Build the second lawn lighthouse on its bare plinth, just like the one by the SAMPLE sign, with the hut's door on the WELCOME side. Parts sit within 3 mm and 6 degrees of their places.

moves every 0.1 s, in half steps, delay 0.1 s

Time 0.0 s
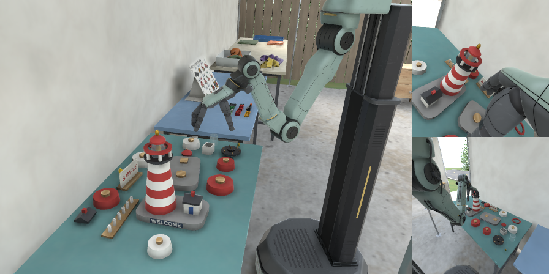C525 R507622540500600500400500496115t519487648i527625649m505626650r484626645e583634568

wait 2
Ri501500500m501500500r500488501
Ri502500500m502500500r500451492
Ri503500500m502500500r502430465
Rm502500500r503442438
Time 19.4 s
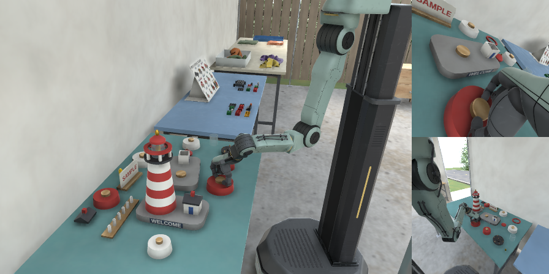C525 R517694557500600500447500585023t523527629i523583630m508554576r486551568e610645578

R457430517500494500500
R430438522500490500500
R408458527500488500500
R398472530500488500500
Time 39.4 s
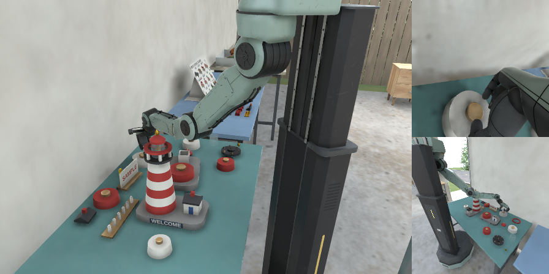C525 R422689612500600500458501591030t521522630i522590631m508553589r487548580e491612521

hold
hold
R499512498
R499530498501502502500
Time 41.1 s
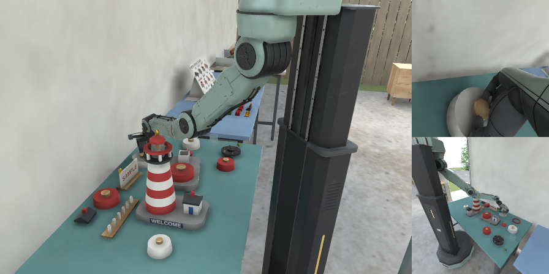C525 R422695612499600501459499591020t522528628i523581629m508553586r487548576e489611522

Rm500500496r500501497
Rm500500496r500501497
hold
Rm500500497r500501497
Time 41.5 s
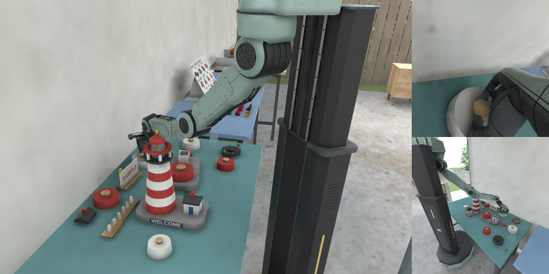C525 R422695612500600500459499591019t522529629i524582630m508553580r487549572e489611522

Rm500501497
hold
R502494499m500501498r500502498
R502480499
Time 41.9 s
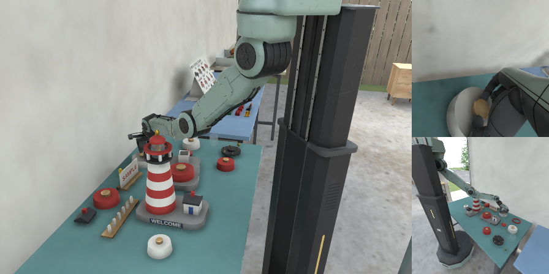C525 R422695612500600500459499591020t522529629i524582630m508553577r487550569e489611522

R507464496
R519452492
R527450485500502500500
R537452479
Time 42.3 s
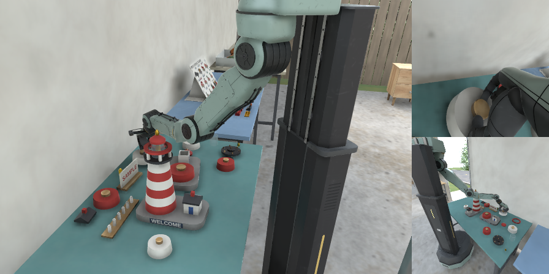C525 R423690611500600501459499591020t522529629i524582630m508554576r486552567e493616518

R548458470500502500500
R556462464499504498500
R559462456497504500500
R561462449498504501500
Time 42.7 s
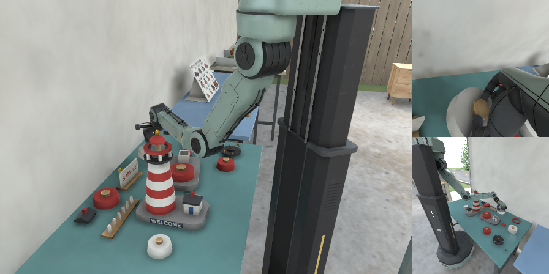C525 R434679605499600501461499592020t522529629i524582630m508554576r486552567e502625509

R566466442500504500500
R572470437
R576476432499502498500
R577482430499504498500
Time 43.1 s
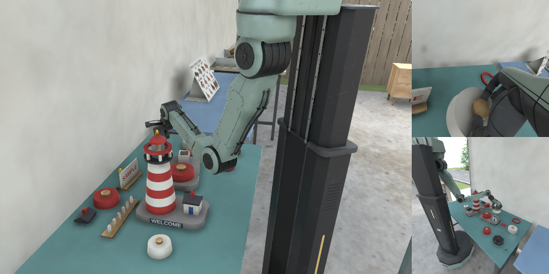C525 R448671592499600501463498593020t522529629i524582630m508554576r486552567e513634496

R577490430
R577498430499502498500
R566510442
R546524459
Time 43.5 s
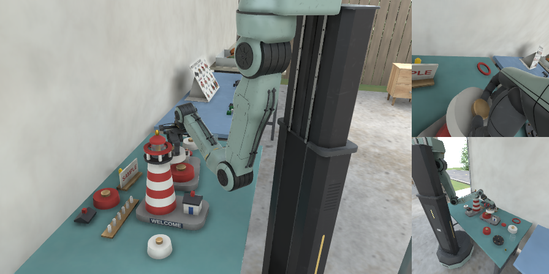C525 R465669577499600502465498594020t522529629i524582630m508554576r486552567e525639480

R525522477
R509510492499502498500
hold
hold
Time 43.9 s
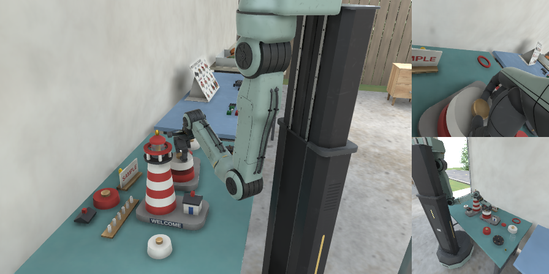C525 R472673571499600501466498594020t522529629i524582630m508554576r486552567e530641473

R500500500
R501510502497498500500
R501518502
R501514502499500498500
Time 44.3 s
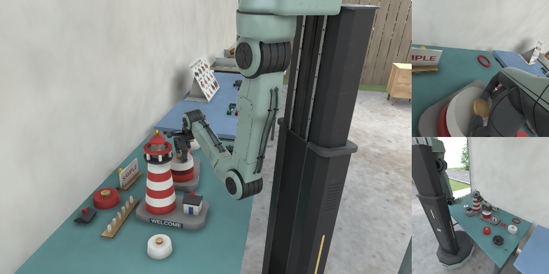C525 R472674571499600500466500594020t522529629i524582630m508554576r486552567e530641473

R500506500
R500506500
R502514499
R502518499
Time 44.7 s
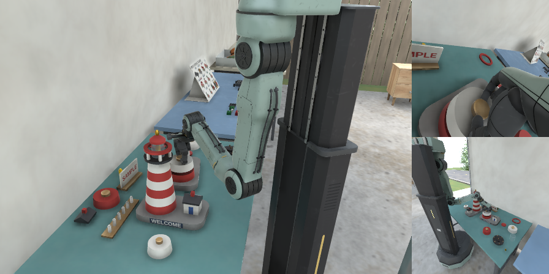C525 R472676571500600500466500594020t522529629i524582630m508554576r486552567e530641473

R500516500
R500508500
hold
hold
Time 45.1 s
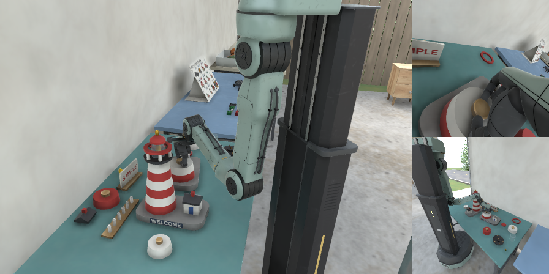C525 R472679571500600500466500594020t522529629i524582630m508554576r486552567e530641472

Rt502509497i501492497
R500500500t499500500i500499500
Rt500499500i500501500
hold
Rt500499500
Rt500498500i500501500
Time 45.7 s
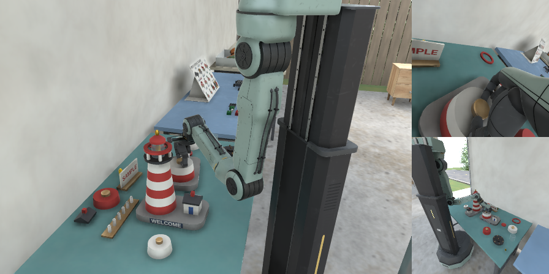C525 R472679571500600500466500594022t523528630i524583630m508554576r486552567e530641472

Rt499494501i499505500m500500501r500500501
R500498500t498492502i498508501m500499506r500498505
R500488500t499493501i498509501m500498509r500499506
R500474500t499496501i499504501m500498509r500499506
R500458500t501501499i500499500m500500507r500499506
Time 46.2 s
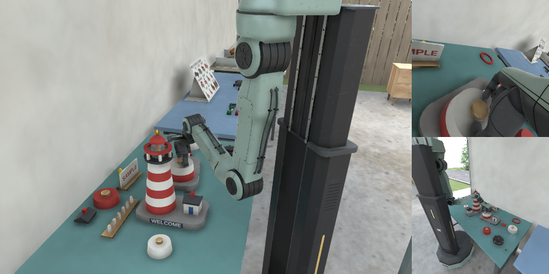C525 R472677571500600500466500594034t521519631i522592631m508552583r487550572e530641473

R500448500t500503499m500501505r500499505
R500452500r500499504
R500464500t500502499r500499503
R500480500
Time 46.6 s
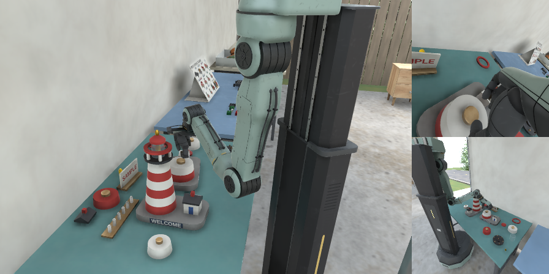C525 R473667571500600500466500594031t521522630i522590631m508553589r487549578e529640475

hold
R500500500
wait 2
Rt500498504i500504506m500500505
Rt502489514i501515516m499501524
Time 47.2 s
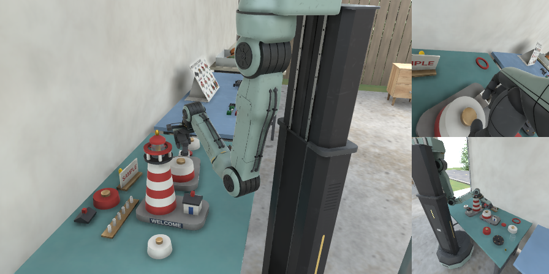C525 R472666571500600500466500594030t522522630i522590631m508553590r487548580e528640476

Rt500476518i504526517m498526549
Rt499470513i507527510m500564552
Rt500478504i507517502m501561532
Rt498490500i505506500m502540509
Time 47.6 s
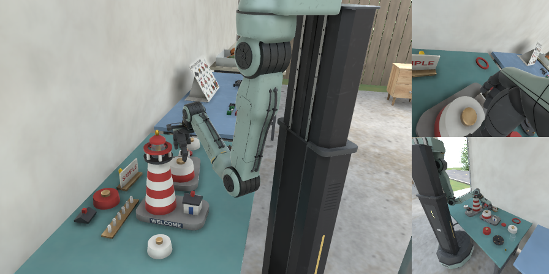C525 R472666571500600500466500594081t522499648i526618650m506579641r487548580e528640476

Rt498496499i503502500m501519500
hold
hold
R486476496t499500500i500499500m500500499
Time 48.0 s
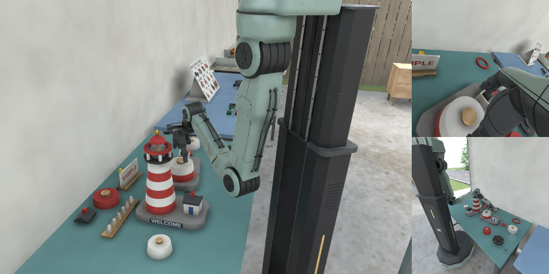C525 R472666571500600500466500594115t520488648i531624650m508624650r487548580e528640476

R471450490500502500500i500501500m500499500
R453434482500504500500
R440430472500504500500t500501500i500503499
R432430463500506500500
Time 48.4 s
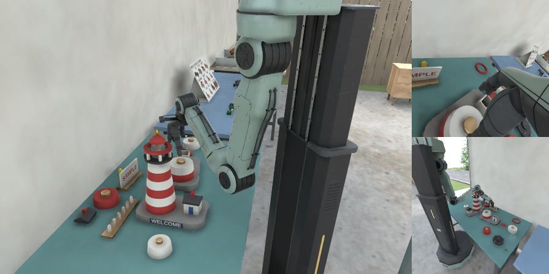C525 R465655568500600500468500595115t519488648i531622650m508624650r487548580e525639479

R430434457500508500500
R431440451500510500500
R430448444499510498500i500503499
R431462435497512500500
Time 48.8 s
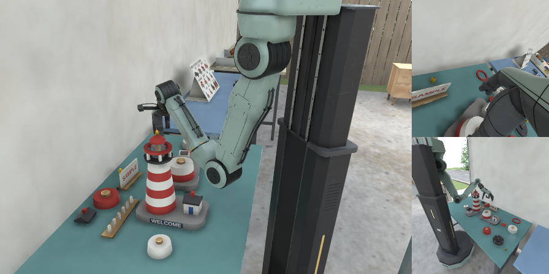C525 R450641558500600501474499597115t519489648i531621651m508624650r487548580e514637484

R433476429498516501500
R432494424500518500500
R429512427499522498500
R425530438497526500500
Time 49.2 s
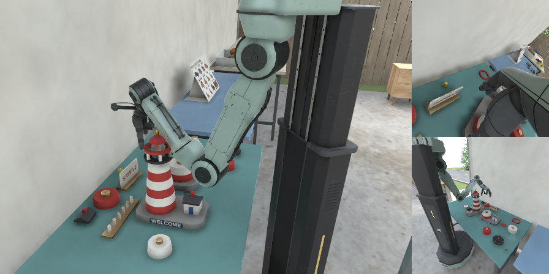C525 R434637542500600501487499599115t519489648i530622650m508624650r487548580e503634482

R424544449498526501500
R425556461500528500500
R425562469500530500500
R428562476498530501500
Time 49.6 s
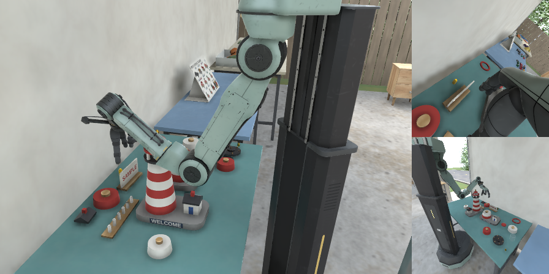C525 R417648531501600501509499600115t519489648i530622650m508624650r487548580e493631479

R435562484500528503500
R445562491500528503500
R452562496500528503500
R460564499498526501500
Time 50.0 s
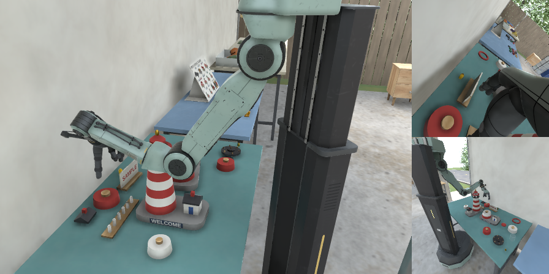C525 R404662528501600500532500595115t519489648i530622650m508624650r487548580e481625478

R473576502500520500500
R485584504501516502500
R494576502500510503500
R498558501
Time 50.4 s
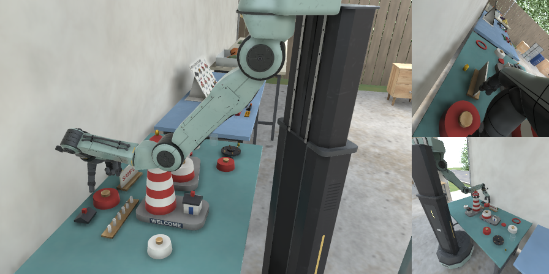C525 R398679529501600500546499589115t519489648i530622650m508624650r487548580e472618480

R501532502
R500510500500500500500
R500500500
hold
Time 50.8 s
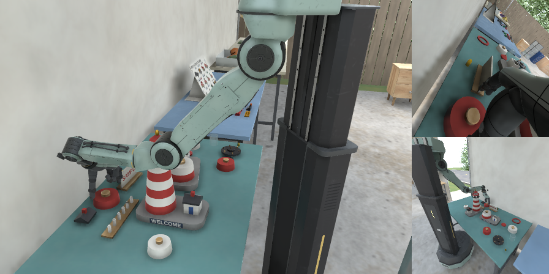C525 R398685529500600500546500589115t519489648i530622650m508624650r487548580e471617480

R502504499
R502520499
R502538499
R500544500
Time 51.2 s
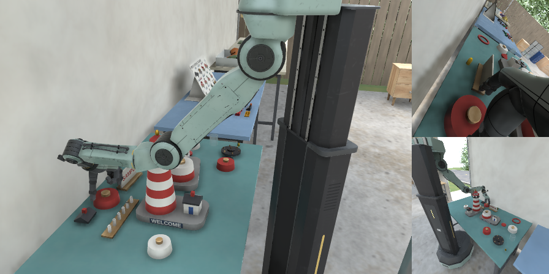C525 R398688529500600500546500589115t519489648i530622650m508624650r487548580e470617480

R500542500t500505501i500500499m500499500
R500528500t500509501i500497500m500496500
R500514500i500497500
Rt500505500i501504499m500495500
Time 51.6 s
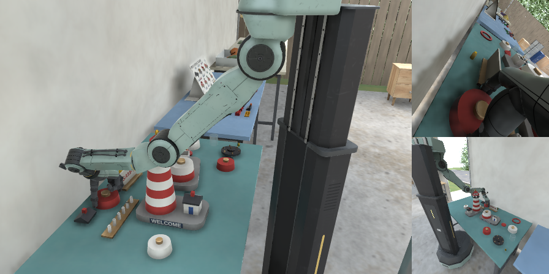C525 R398695529501600500546500589106t520495649i530617652m508622650r487548580e468615481

Rt500500501i501507498m500495500
Rm500495500
Rt500499500i500503499m500495500
Rt500498500m500495500
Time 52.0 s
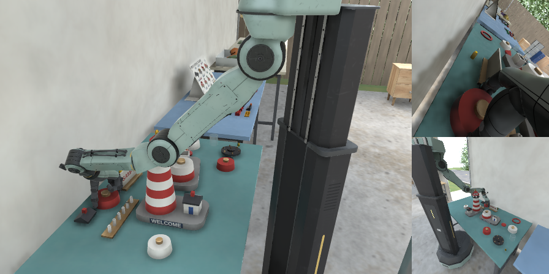C525 R398696529500600500546500589105t519494649i531621651m508616650r487548580e468615481

Rm500495500
Rt500501500m501500500
Rt500512502i500497501m500496500r500500498
Rt500521503i500492502m500491500r500500496
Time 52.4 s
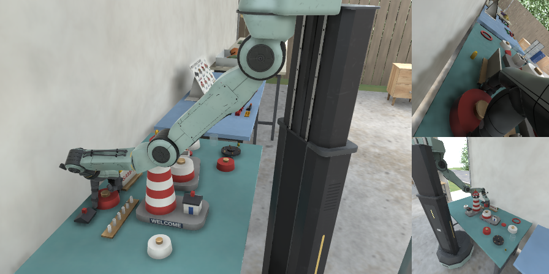C525 R398696529500600500546500589104t519494649i531621651m508613650r487548580e468615481

Rt500526502i499489502m500487499
Rm500485499r500500496
Ri499494501r500500497
Rm500484499r500500497
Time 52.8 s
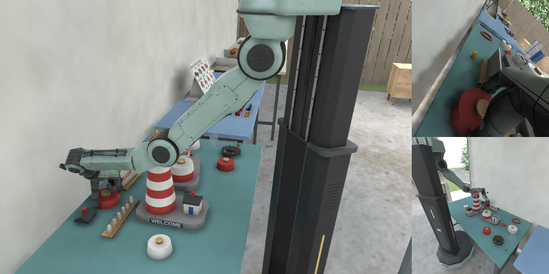C525 R398696529500600500546500589097t520499650i530615652m508613650r487548575e468615481

Rr500501497
Rr500501497
hold
R500498500r500501497
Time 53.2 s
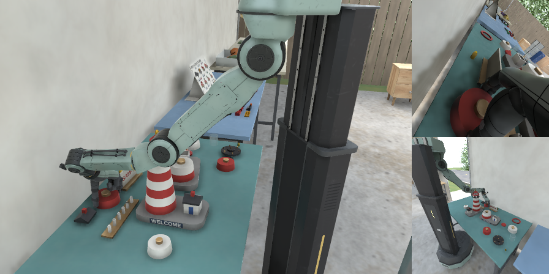C525 R398696529500600500546500589097t520499650i530616652m508613650r487549571e468615481

R500486500
R500468497
R501448489501494502500t499522501r500502498
R502434480500490500500
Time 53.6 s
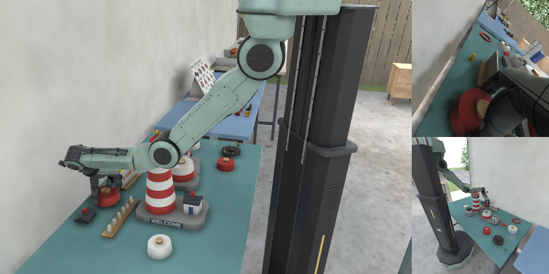C525 R398691528500600500546500589097t520499650i530616652m507613650r487550568e470616480

R504428476500486500500
R508424475500480500500
R516422476499476498500
R526422484499474498500
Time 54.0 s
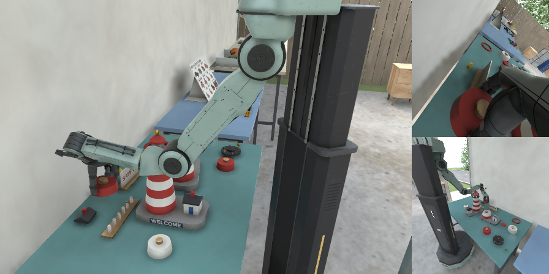C525 R400675523500600500534500594097t519499650i530616652m507613650r487552567e477622477

R533426493500474500500
R541428502500474500500
R551426517502472499500
R562428531500472497500
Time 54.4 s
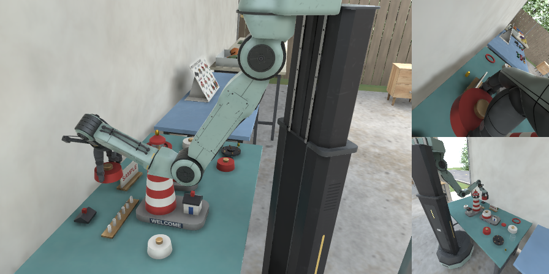C525 R408658522499600500514500599097t519499650i530616652m507613650r487552567e486628475

R569432542499476498500
R572436549500480500500
R573442554500484500500
R574448558502490499500
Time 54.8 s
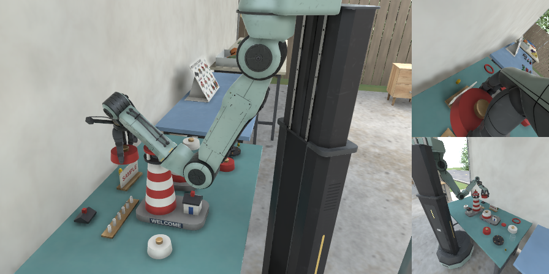C525 R423643532499600500496500600097t519499650i530616652m507613650r487552567e496633478

R577456564502496499500
R578468568
R580488568499506498500
R580508568500510497500
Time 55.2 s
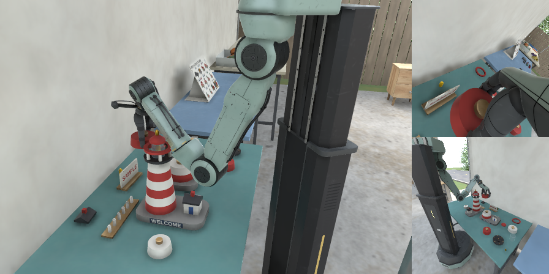C525 R440635546499600500493500600097t519499650i530616652m507613650r487552567e502634483

R579528564502514499500
R576544559502516499500
R572558555502518499500
R568568550502518499500
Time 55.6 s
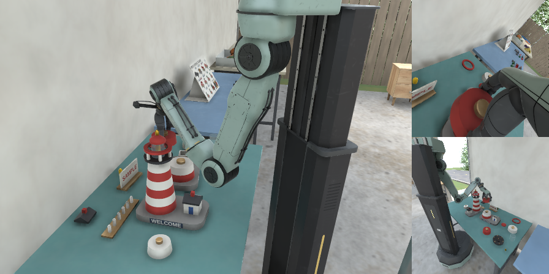C525 R458642560500600499503501600097t519499650i530616652m507613650r487552567e511636485

R561578543503516500500
R552580537503516500500
R536572525502512499500t498521501i500494501
R519558513502506499500
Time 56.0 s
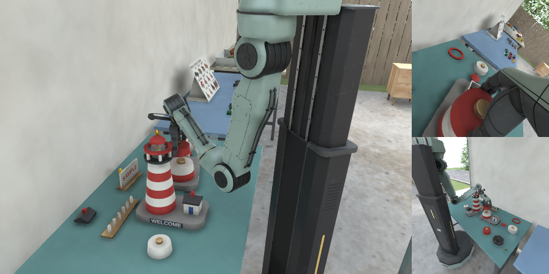C525 R470657568500600500514500599097t519499650i530616652m507613650r487552567e521639481

R507532505
hold
R500498500
hold
R498502501t501522501i500496501
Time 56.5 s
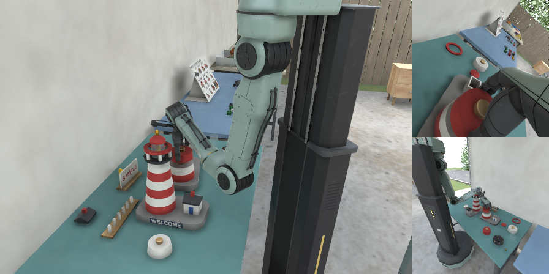C525 R472665570501600500517500599096t518499650i531615652m508613650r487552567e523639479

R497510500501502502500
R497516500
R499512498
R500506500
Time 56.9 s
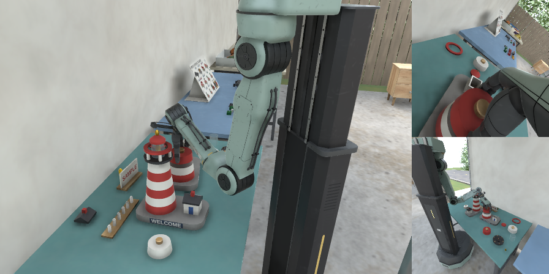C525 R472667571500600501518499598097t519499650i531616652m508613650r487552567e524640478

R500510500
R500516500
R500516500
R500514500
